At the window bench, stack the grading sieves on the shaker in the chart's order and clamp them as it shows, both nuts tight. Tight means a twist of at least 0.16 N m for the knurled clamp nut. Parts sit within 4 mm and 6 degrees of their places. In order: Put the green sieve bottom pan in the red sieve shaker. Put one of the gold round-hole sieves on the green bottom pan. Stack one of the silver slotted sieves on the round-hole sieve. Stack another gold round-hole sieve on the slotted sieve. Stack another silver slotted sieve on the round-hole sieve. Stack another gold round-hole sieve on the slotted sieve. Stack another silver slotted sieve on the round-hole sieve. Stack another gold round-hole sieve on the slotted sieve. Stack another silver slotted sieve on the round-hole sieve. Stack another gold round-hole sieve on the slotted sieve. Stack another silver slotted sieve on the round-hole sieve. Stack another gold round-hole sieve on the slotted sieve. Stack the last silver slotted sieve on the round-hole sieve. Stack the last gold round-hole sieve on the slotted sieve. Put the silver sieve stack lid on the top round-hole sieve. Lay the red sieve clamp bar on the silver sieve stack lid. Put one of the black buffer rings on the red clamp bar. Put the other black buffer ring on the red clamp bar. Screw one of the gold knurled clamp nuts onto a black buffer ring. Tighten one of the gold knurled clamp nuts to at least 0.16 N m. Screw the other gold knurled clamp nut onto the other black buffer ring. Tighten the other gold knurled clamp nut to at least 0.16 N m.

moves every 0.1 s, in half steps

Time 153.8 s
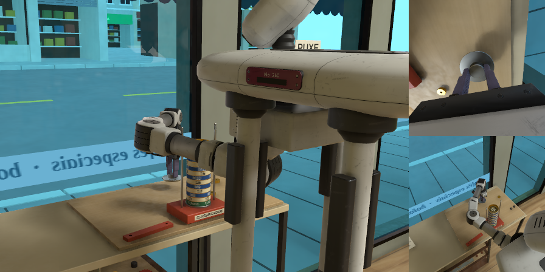C512 R472631658500600499442501582033e461572569

R513446463
R518420446
R523412438
R524408434
R524408434
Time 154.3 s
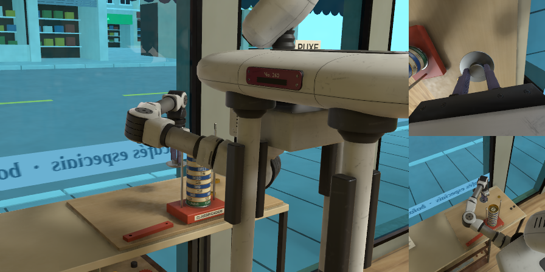C512 R477611644500600500442500582033e456561558

R523406434
R523406436
R523406436
R524408434
R524408432
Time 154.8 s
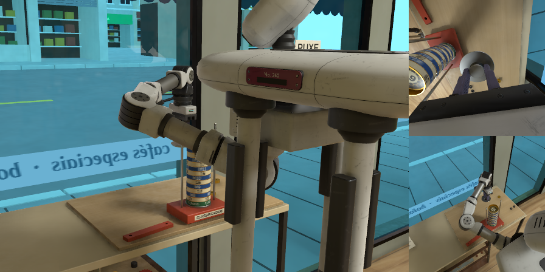C512 R483587627500600500442500582033e455549545

R526412428
R529428419
R534446409
R538464404
R538476406
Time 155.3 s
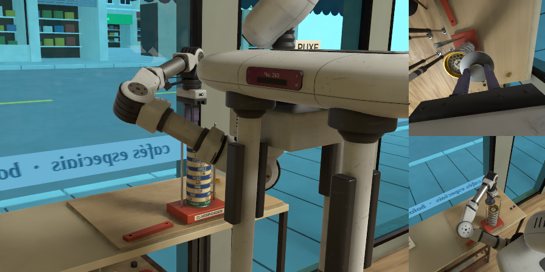C512 R492572605500600500442500582033e455541529

R532492423
R524504446
R512512471
R503512490
hold
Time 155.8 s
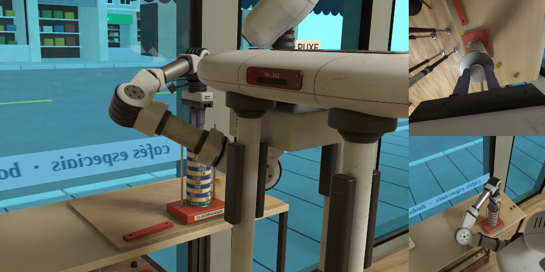C512 R496574596500600499442501581033e454541520

R500504500
hold
hold
hold
R508510503
R515518507
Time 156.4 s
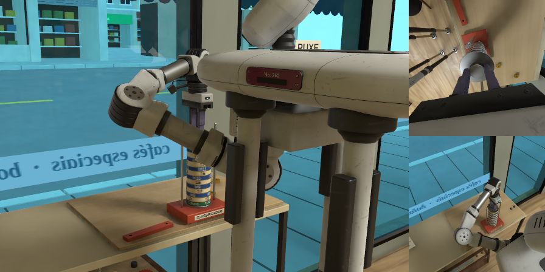C512 R496575596500600499442501581033e454542520

R513522507
R504518504
R500514500
R498510498500500500514
R500506500
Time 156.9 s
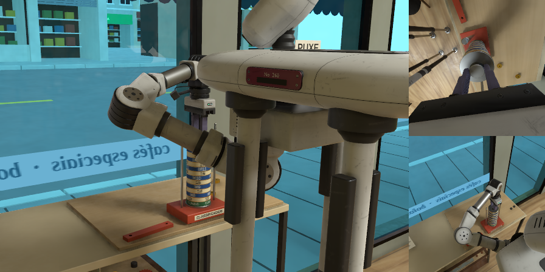C512 R498579597500600499442501582033e453543521

hold
hold
hold
hold
hold
hold
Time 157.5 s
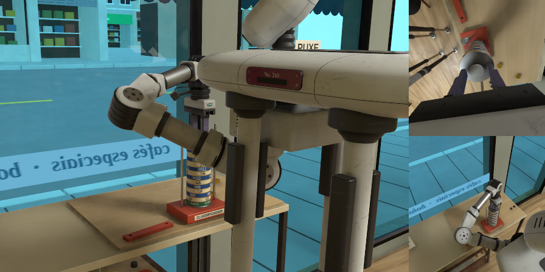C512 R498580597500600499442501582047e453543522

R500484500
R500470496
R500464474502498500500
R499470446502494500500
R493482418500492500500
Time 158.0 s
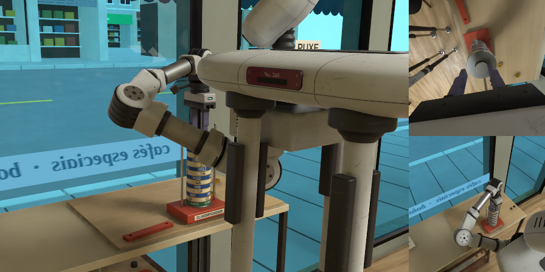C512 R498573592501600500441500580047e454542517

R484500405498490500495
R467528413498490500500
R450552430500492500500e507534395
R439574449e512534401
R438584459498496500500e520522410
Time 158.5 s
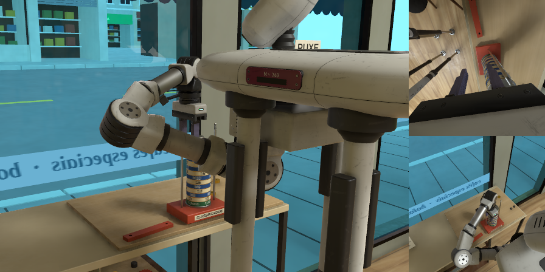C512 R488582572500600500435500576042e455549492

R439590467e514536427
R437592469e509552437
R437592469e505566445
R439592467500498502500
R439590467
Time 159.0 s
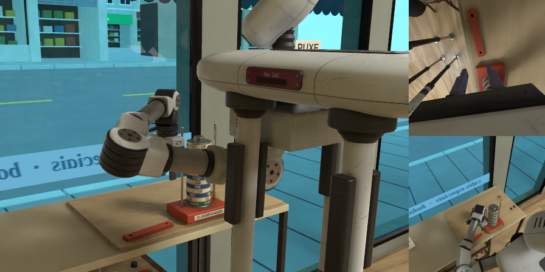C512 R473605564501600499434501575042e458562476

R441590467500498502500
R445592471500498500500
R452592474
R466582481
R479566490500498502500
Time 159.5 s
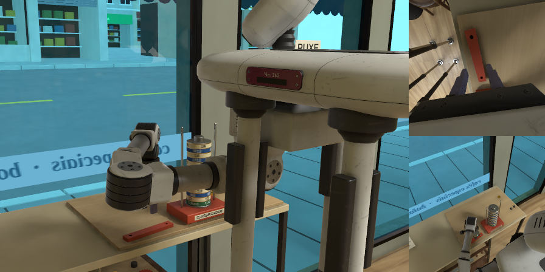C512 R460629556501600499433501574042e462577467

R492542497
R498522498
R500508500
R500504500
hold
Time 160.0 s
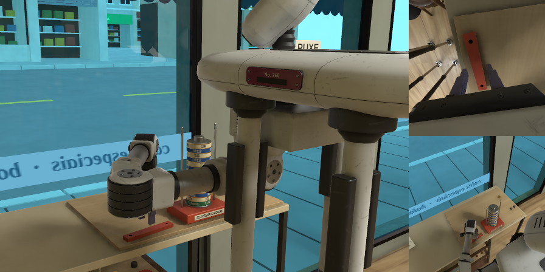C512 R459635556500600499433501574042e462580466

hold
hold
R500520500
R500538500500502500500
R500544500
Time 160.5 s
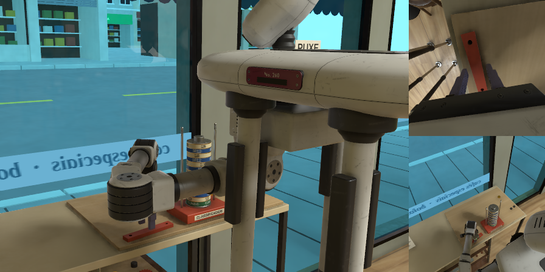C512 R459640556500600499433501574042e462582466

R500534498
R500520500
R500508500
hold
R500500500500500500460
R500500500500500500460
R500500500500500500460
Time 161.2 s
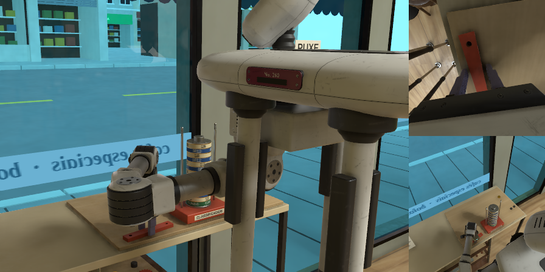C512 R459644556500600499433501574042e462584466

hold
hold
R500500500500500500472
R500498500
R500488500
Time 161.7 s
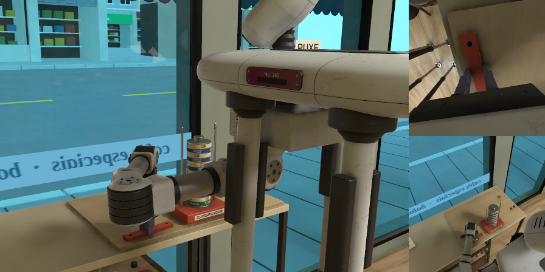C512 R459644556500600499433501574027e462584466

R500474500
R500454500
R500444500
R500458500
hold
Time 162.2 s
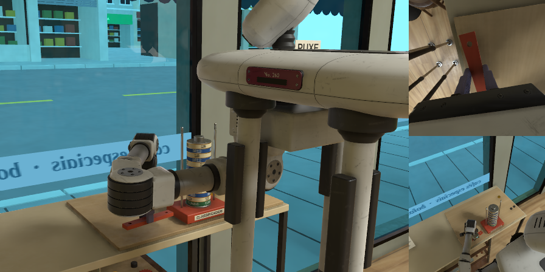C512 R459634556500600499433501574027e462579466

R500498500
hold
R502494500
R508470505500502500500
R517442509
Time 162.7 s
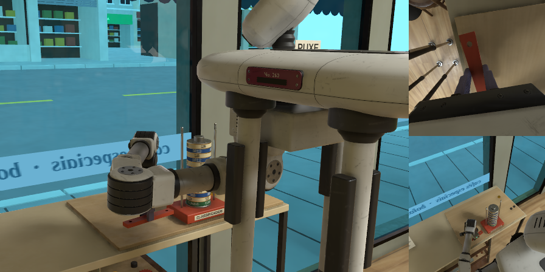C512 R460631556500600499433501575027e462578466

R525416512500504500500e491464515
R531404513500506500500
R533398515500506500500
R534396517500506498500e506406520
R534396519500504498500e510402521
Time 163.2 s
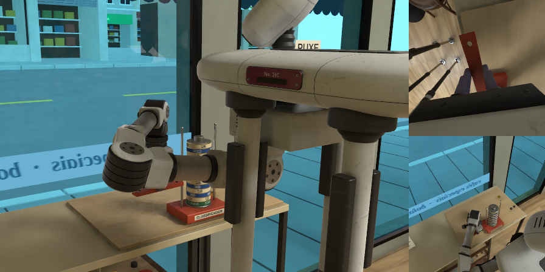C512 R467608560500600499437500578027e461563471

R534396519500504500500e508418527
R534398521500504500500e501442532
R532400525500504500500e503440536
R537402529500504498500
R539404535e497450554
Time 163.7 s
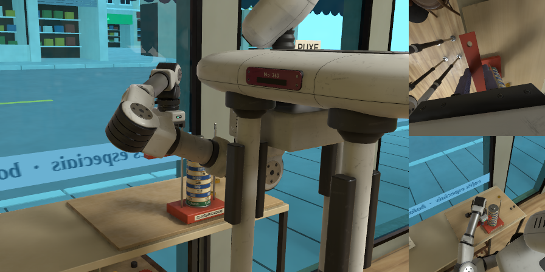C512 R476581566500600499440500580027e462545479

R540410547500502500500e484464574
R541420559500502500500e487460583
R542440575500502500500
R543460587500502500500
R540478597e489480611
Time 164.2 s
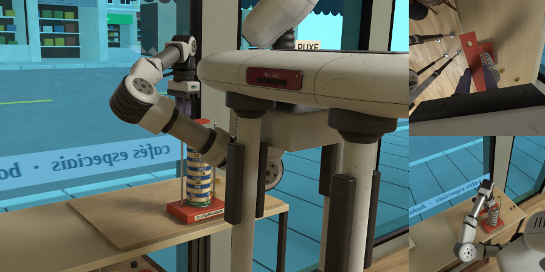C512 R486563582500600499441501581027e460533501

R534488597e489492611
R527498582e496496591
R521504558e498502566
R511508531502502500500e489518541
R503510512e486524521
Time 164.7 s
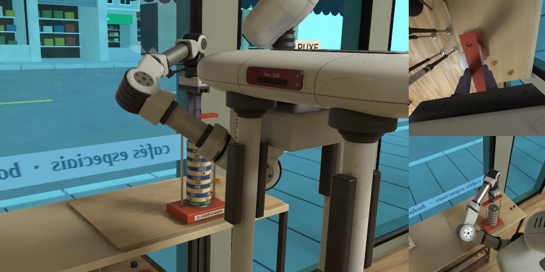C512 R493563600500600499442501581027e458533522

R498508500e491518507
R500504498
hold
hold
hold
R502500498
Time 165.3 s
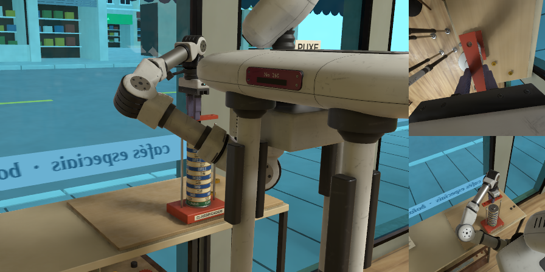C512 R493564600500600500442501581027e457536523

R503500494
R507500491
R507500489
R507502489
R505502490
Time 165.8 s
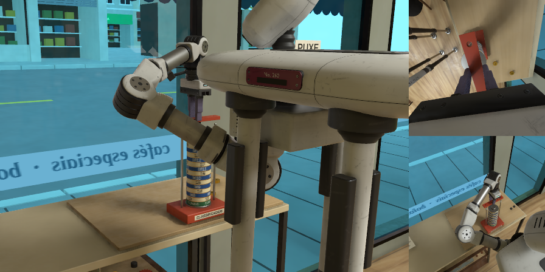C512 R494564598500600500442500582027e457536522

R505502492500498500500
R507502491
R507504491
R505504492
hold
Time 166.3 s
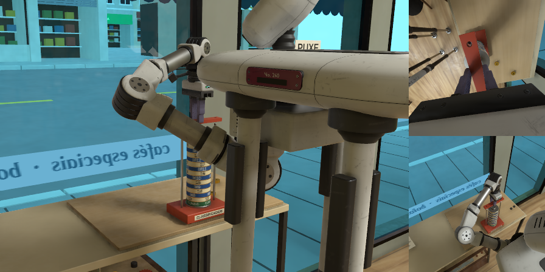C512 R496565596500600500441500581027e457536520

R502502496
R502504498
R502506500
R500506500
R500506500
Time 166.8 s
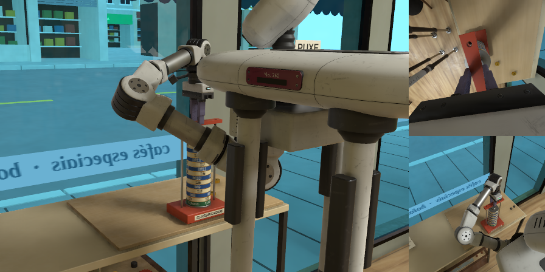C512 R496567595500600500441501581027e456537520

R500508500
R500508500
R500506500
hold
hold
R500502500
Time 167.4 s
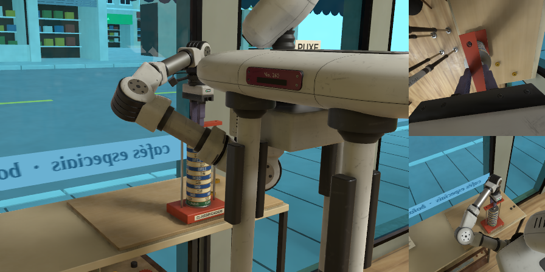C512 R496568595500600500441500581027e456537519

R500512500
R500526500
R500532500
R500530500
R500520500
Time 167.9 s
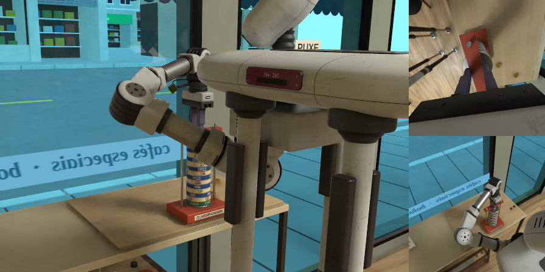C512 R496574596500600500441501581027e455540519

R500514500500500500515
hold
hold
hold
hold
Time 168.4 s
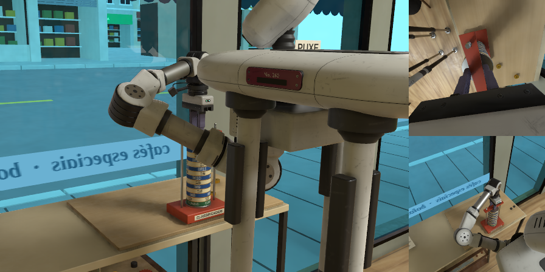C512 R496576596500600500441501581037e454541519

hold
hold
hold
R500484500
R498468500
R489456507500500500497
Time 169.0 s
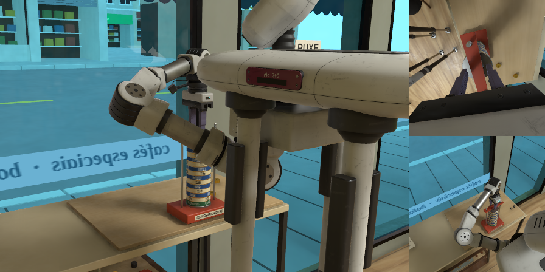C512 R496573596500600500441501581042e455540519

R479452514
R472448520
R472452520
R481470514
hold
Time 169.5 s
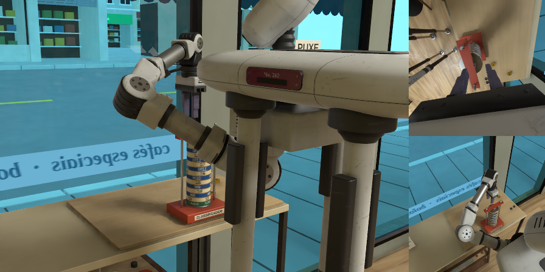C512 R490562600501600500441501581039e457536522

hold
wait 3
B499499500
B498496500
B497491500
B496485500
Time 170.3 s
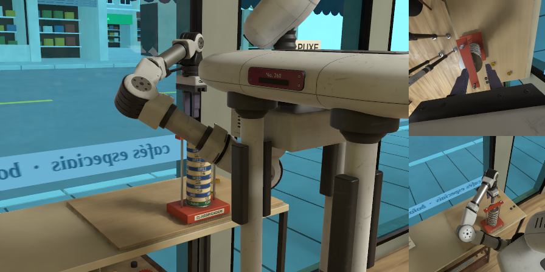C512 R491562600500600500441501581039e459536523

B494479500
B493475500
B491471500
B490467500
B489463500
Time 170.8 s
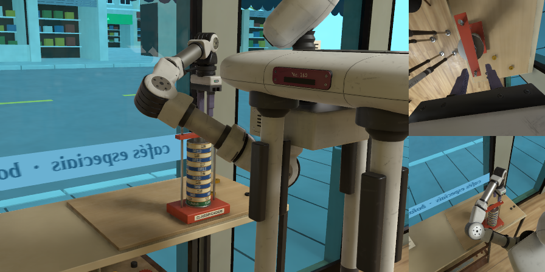C512 R504562604501600500441501581039e472536527

B489460500
B488458500
B487456500
B486455501
B486454501
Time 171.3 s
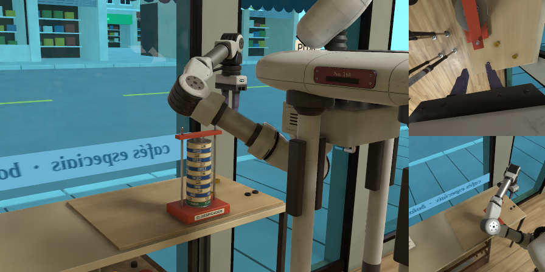C512 R526562612500600500441501581039e493536534

B487454500
B487455500
B487456500
B487458500
B488460500
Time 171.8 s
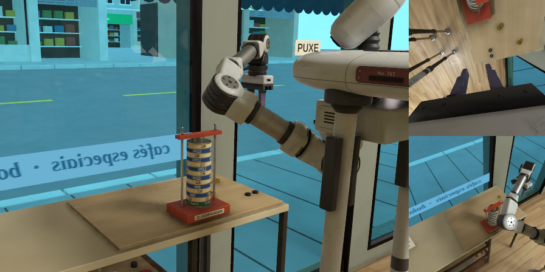C512 R548562620500600500441501581039e515536542

B489463500
B490466500
B491470500
B493474500
B494479500
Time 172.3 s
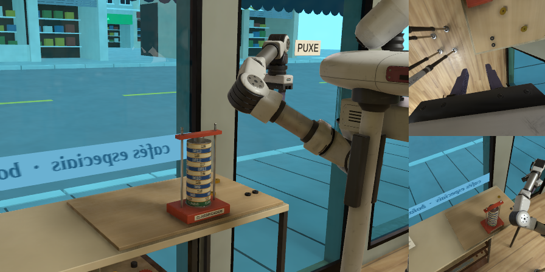C512 R565561625500600500441500581039e532536548

B495484500
B497489500
B498494500
hold
hold
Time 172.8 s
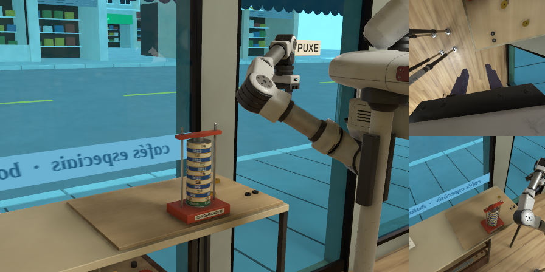C512 R570562627500600500441501581039e537536550

hold
hold
hold
R491524507
R479552514
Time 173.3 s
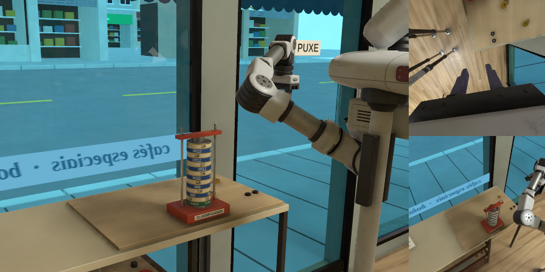C512 R569563627500600500441500581039e536537550

R469580519
R466592521
R464596521
R464596523
R466598523
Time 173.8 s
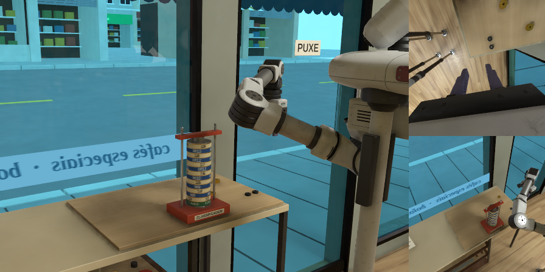C512 R561586633500600499441501581039e531548550

R466598523
R464598523
R462596523
R462596525
R464594525
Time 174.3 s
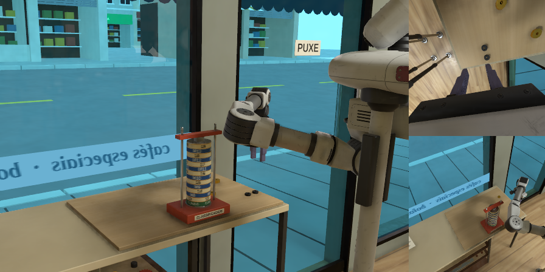C512 R551611638501600499441501581039e527561552

R466594523500502502500
R467592519
R477580514
R489562507502500500500
R496538502
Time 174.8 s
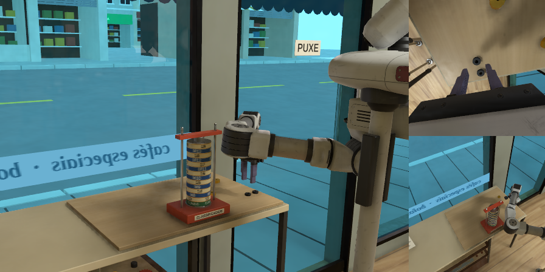C512 R545632643500600499442501581039e526572555

R498520500
R500508500
R500504500
R500502500
hold
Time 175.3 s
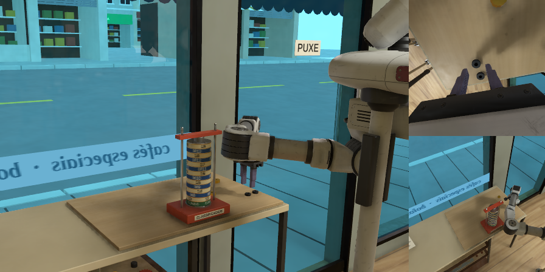C512 R544635643500600500442500581039e526573554

hold
R500520500
R502538498
R502544498
R500534500
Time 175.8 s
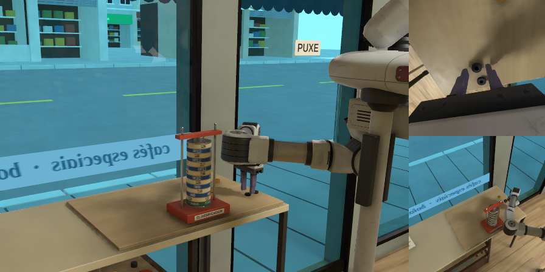C512 R545642642500600500442500581039e526576554

R500520500
hold
hold
R500500500500500500461
hold
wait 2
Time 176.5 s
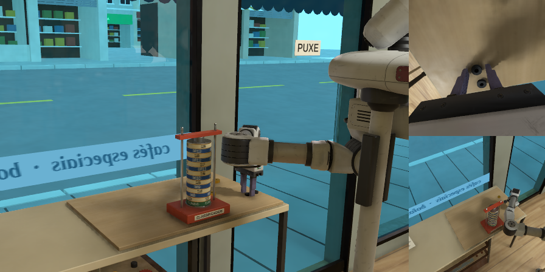C512 R545644642500600500442500581031e526578554

hold
hold
R500498500
R500488500
R500474500
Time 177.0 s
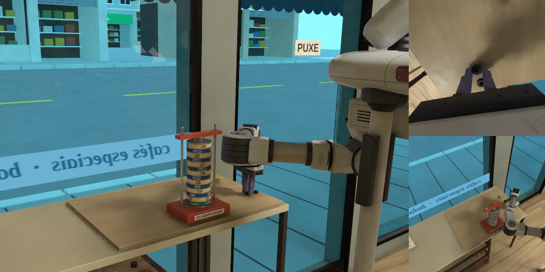C512 R545642642500600500442500581023e526577554

R500456500
R500444500
R500460500
R500484500
hold
R500500500
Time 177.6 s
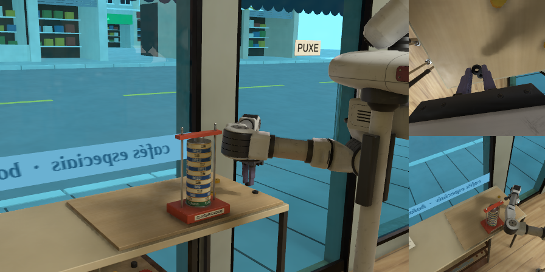C512 R545634642500600500442500581023e526572554

hold
hold
R498500500
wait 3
R487470491
R474438480
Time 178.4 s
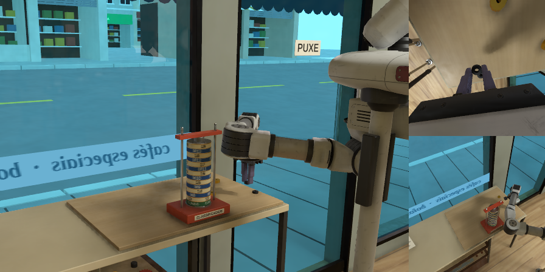C512 R543630641500600500442500582023e526571553

R463410471
R459400467
R457394468
R457394468
R457394468
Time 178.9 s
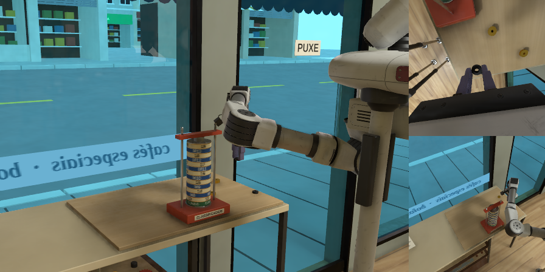C512 R533604633500600500442500581023e528560544

R459394467
R459394467
R457396468
R455396466
R453400462
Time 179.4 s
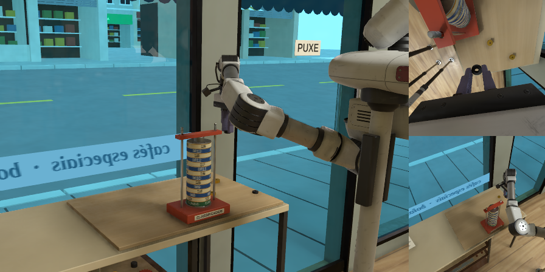C512 R522577625500600500442500582023e531548540

R446408452
R437422443
R428444434
R419466425
R417482419
